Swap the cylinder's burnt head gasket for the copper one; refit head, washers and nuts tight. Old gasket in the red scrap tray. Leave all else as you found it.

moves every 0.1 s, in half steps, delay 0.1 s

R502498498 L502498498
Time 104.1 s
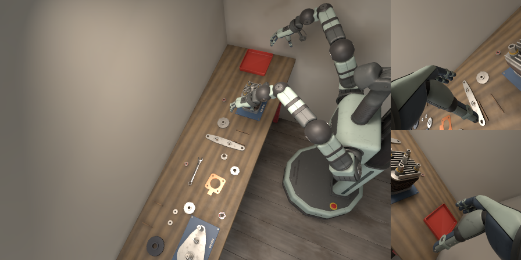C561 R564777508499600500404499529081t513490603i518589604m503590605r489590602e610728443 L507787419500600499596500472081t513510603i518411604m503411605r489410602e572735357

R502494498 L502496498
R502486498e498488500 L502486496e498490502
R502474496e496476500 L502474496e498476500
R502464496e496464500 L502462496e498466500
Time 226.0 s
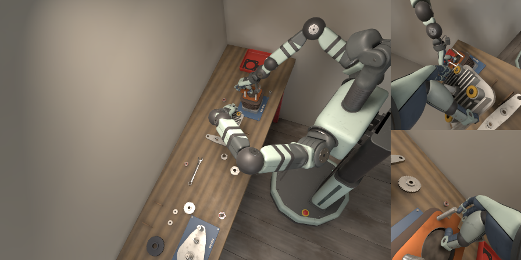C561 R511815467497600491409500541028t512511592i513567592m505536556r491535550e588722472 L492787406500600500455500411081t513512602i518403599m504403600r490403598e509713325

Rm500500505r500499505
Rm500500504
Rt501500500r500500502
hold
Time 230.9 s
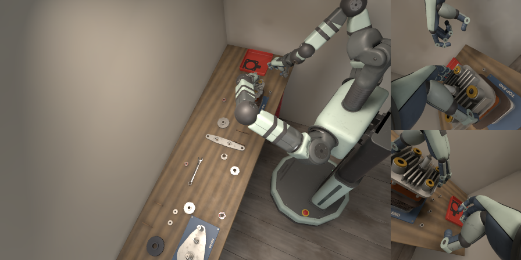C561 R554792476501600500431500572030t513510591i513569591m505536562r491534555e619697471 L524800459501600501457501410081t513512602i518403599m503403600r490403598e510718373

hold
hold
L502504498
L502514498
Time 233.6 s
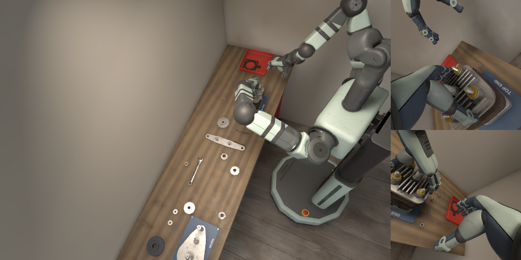C561 R554792476501600500431500572081t513491603i517589604m503585605r489583603e619697471 L524811459500600501457501410081t513512602i518403599m503403600r489402598e508725377

Rt500499500
hold
Rt500506501i500499500m500498500r500499500 L502500498t499482503i500512504m500508502
R492502504500496500500t500510501i500496500m500494500r500495500 Lt500494502i500504502m500503501r500501500
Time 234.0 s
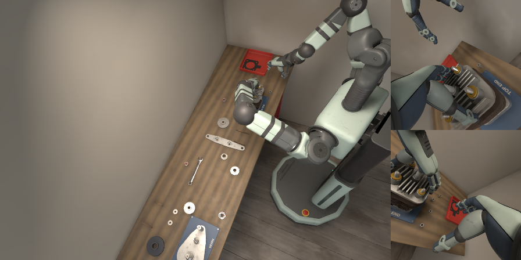C561 R554792476501600500431500572081t513490603i518587605m503590605r489590602e619697471 L524811459500600501457501410081t513512602i518403599m503403600r489402598e508725377

R481508513500488500500t500511501i500493500m500491500r500491500 Lt500501500i500499500m500499500r500499500
R465520526500478502500t500511500i500493499m500490500r500490500 Lm500499499r500499499
R453530534500472502500t500511500i500494499m500489500r500490500 Lt500499500i500499499m500499499r500499499
R450540538498468500500t500511500i500494499m500489500r500490500 L500496498t500499500m500499499r500498499
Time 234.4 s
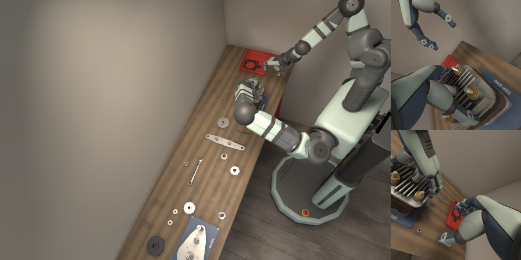C561 R547796481500600500421500562059t513505605i517576605m503577605r489578603e618703477 L524811459500600501457501410081t513515601i518401598m503401600r489401597e508725377

R448548540498464500500i500492500m500489500r500489500 L502490498t498501499i500497498m500497498r500496498
R448552540500462502500t500507500i500490500m500490500r500489500 L502474498t502508495i500492494m500493495r500493495
R450552538500462502500i500495500m500495500r500495500 L502456498t500515489i500491493m500491493r500493494
R450550538500464502500i500495500m500496500r500496500 L502434498t498512492m500493495r500494495
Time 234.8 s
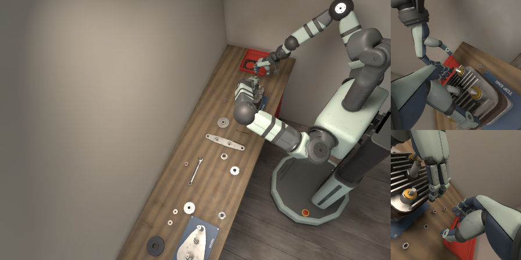C561 R537806490501600500409501541041t513513605i517568605m503566605r489567603e615712483 L524808459500600502457502410081t513520598i518396594m503397596r489396594e508723376

R450550538500464502500t500503500i500498500m500499500 L502420494t499505496i500496497m500497498
R450552536500464502500t500513498i500492499m500496499 L497422484t500501499
R448552536500464502500t499500500i500499500m500499500 L489436472i500500501e500474464
R446552536500464502500t500497500 L474456451i500502502e492484448
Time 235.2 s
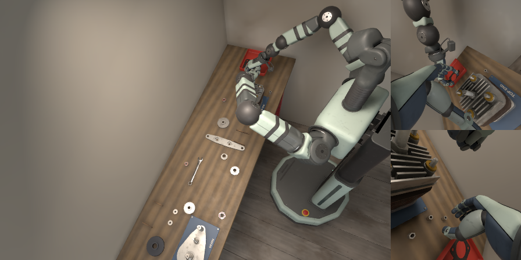C561 R526818499501600500401501516029t513521604i517562605m503563605r489564603e607725487 L523792457500600502457502410081t512528592i518390590m503392593r489391590e511714371

R448552538500464502500m500501501 L461476430e485490435
R457550532500470502500 L452490414e485494429
R467546523500478502500 L450496406498502500500e485498423
R481536515500486502500t500499500 L450498404e489504422
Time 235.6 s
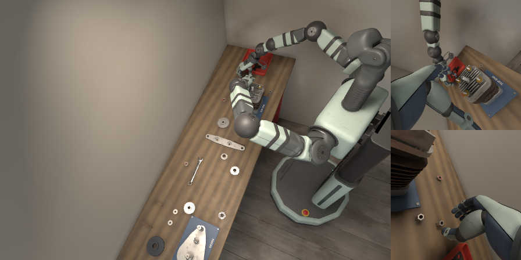C561 R516829507501600500400500491035t513516604i517564605m503563606r489564603e597741486 L514788442501600502457502410081t512529592i518392592m503392593r489391590e508711357

R492522506 L450498406e493506424
R500510500 L450498408e497508426
R502500500502500500500 L450500408498500502500e501510430
R502498500 L452500412
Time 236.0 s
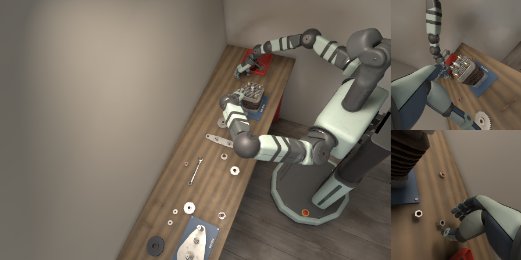C561 R514834508500600500401500486036t513515604i517564605m503563606r489564603e593750485 L503787422500600501456501410081t512529592i518392592m503392593r489391590e507712338

L457498422
L467498441
L480500461
L493498482
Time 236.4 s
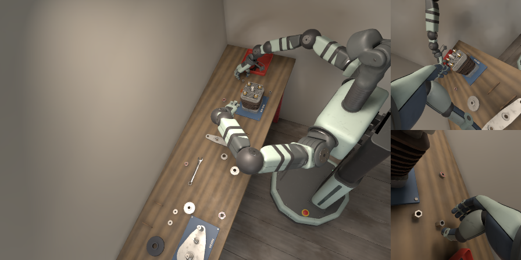C561 R514834508500600500401501486036t513515604i517564605m503563606r489564603e593750484 L493788406500600501456501410081t512529592i518392592m503392593r489391590e509714324

hold
L502498500
hold
hold
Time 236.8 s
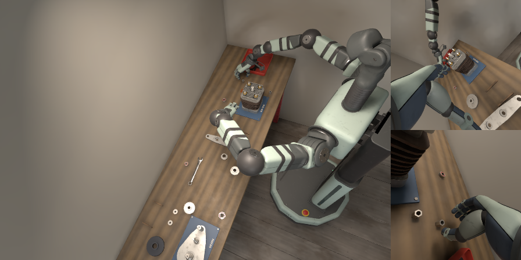C561 R514834508500600500401500486036t513515604i517564605m503563606r489564603e593750484 L493788406500600500456500410081t512529592i518392592m503392593r489391590e509714324

hold
R504496500 L504500502
R504496502
hold
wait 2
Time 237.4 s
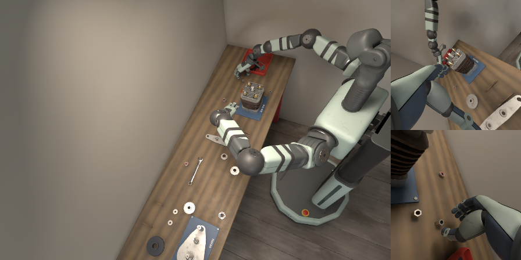C561 R514834509500600500401500486036t513515604i517564605m503563606r489564603e593750484 L493788406500600500456500410081t512529592i518392592m503392593r489391590e509714324

R504508498t500503500i500496500m500496500r500496500
R504520498t500505500i500495500m500494500r500494500
R502534498498500502500i500495500m500494500r500494500
R502540496t500504500i500495500m500494500r500494500
R504534496t500504500i500495500m500494500r500494500
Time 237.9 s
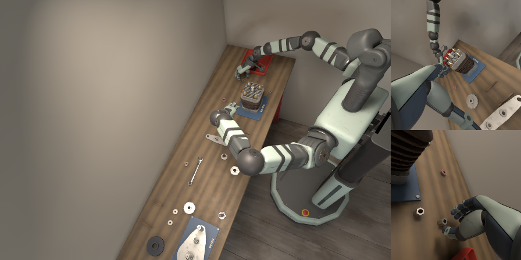C561 R514839508500600500401500486026t513519604i517559605m503557606r490558603e592756484 L493788406500600500456500410081t512529592i518392592m503392593r489391590e509714324

R504524498i500495500m500494500r500494500
R504512498t500504500i500495500m500494500r500494499
Rt500504500i500495500m500494500r500494499
Rt500504500i500494500m500494499r500494500
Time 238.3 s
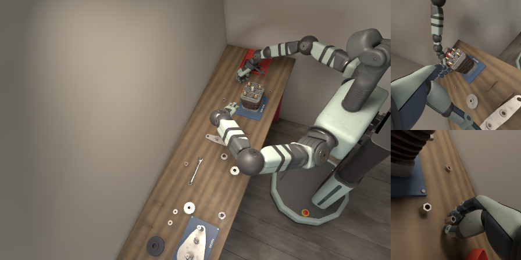C561 R514844508500600500401500486017t513523604i517554605m503551606r489552602e592759483 L493788406500600500456500410081t512529592i518392592m503392593r489391590e509714324

Rt500504500i500494500m500494499r500495500 L504498500
Rt500505500i500494500m500494500r500495500
Rt500502500i500498500m500500499r500495500
Rt500506498i500497498m500500499
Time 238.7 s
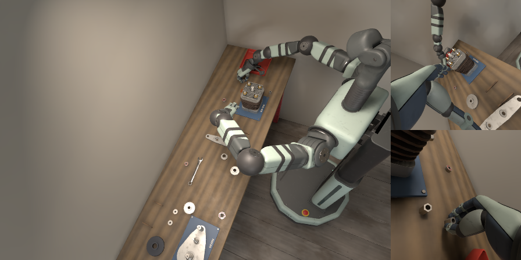C561 R514844508500600500401500486008t513526605i517548606m503544606r489545602e592759483 L493788406500600500456500410081t512529592i518392592m503392593r489391590e509714324

Rt501511496i500495497m500499498
Rt501512496i500493497
R502496500i500492497m500497499
R502490500i499491497r500499500
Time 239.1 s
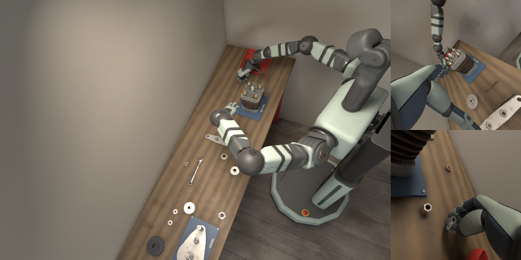C561 R514844508500600500401500486006t513528604i518549606m503545605r489542602e592759483 L493788406500600500456500410081t512529592i518392592m503392593r489391590e509714324

R502480498
R504462498m501497499
R506444494500498500500
R507424488502492500500
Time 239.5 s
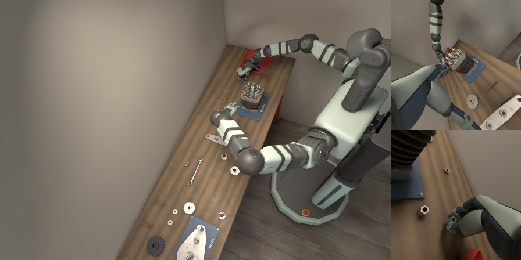C561 R514838508500600500401499486006t513528604i517548606m503544605r489541602e593752484 L493788406500600500456500410081t512529592i518392592m503392593r489391590e509714324

R509410484500488500500
R509402478500486500500
R509400474500484500500
R511400472500482498500
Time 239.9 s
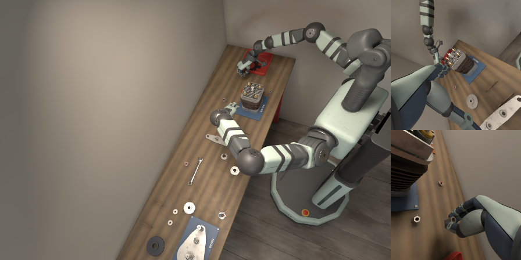C561 R515822505499600500402499479006t513528604i517548606m504544605r489541602e596740485 L493788406500600500456500410081t512529592i518392592m503392593r489391590e509714324

R511402472500482498500e520442491
R511408468500484500500
R512418461500484500500
R516438445500482500500
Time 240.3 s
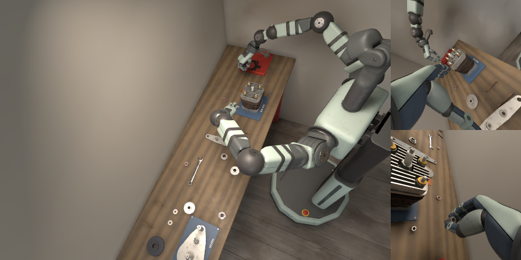C561 R516801498500600500406500467006t513528604i517548606m504544605r489541602e600725483 L493788406500600500456500410081t512529592i518392592m503392593r489391590e509714324

R519462431500482500500
R522480419500484500500
R522492411500484500500
R524496407498482500500
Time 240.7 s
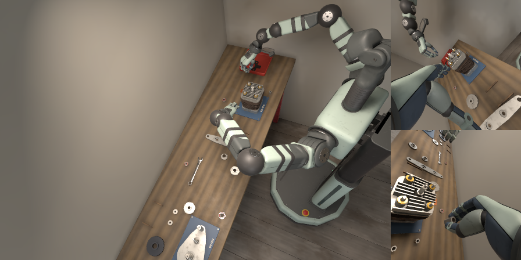C561 R519792484499600501411500455006t513528604i517548606m504544605r489541602e604715480 L493788406500600500456500410081t512529592i518392592m503392593r489391590e509714324

R524496407498482500500
R524496409500484500500
R522500415500484498500e497488488
R519504431500488500500
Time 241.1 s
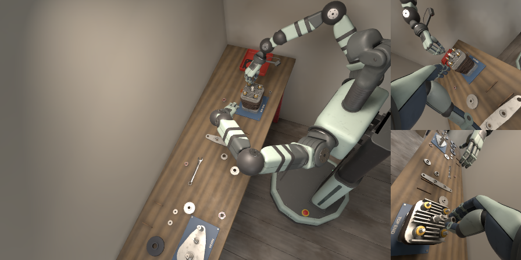C561 R524791461500600500418500443006t513528604i517548606m504544605r489541602e606709476 L493788406500600500456500410081t512529592i518392592m503392593r489391590e509714324

R514510451498492500500
R509510474498494500500
R506510490
R504506498
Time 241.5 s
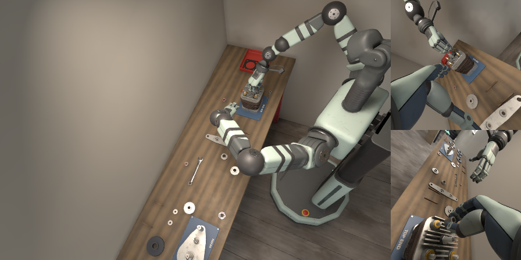C561 R526793452500600500422500438006t513528604i517548606m504544605r489541602e605708475 L493788406500600500456500410081t512529592i518392592m503392593r489391590e509714324

hold
hold
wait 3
R504500502
hold
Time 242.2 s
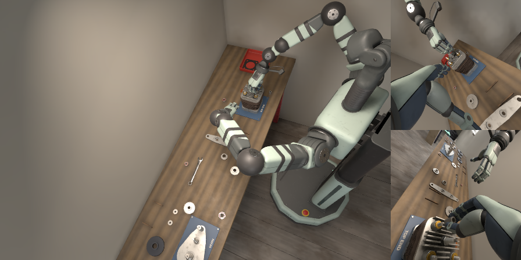C561 R526794452500600500422500438006t513528604i517548606m504544605r489541602e604709475 L493788406500600500456500410081t512529592i518392592m503392593r489391590e509714324

hold
hold
R502504498
R502510498
R502516500
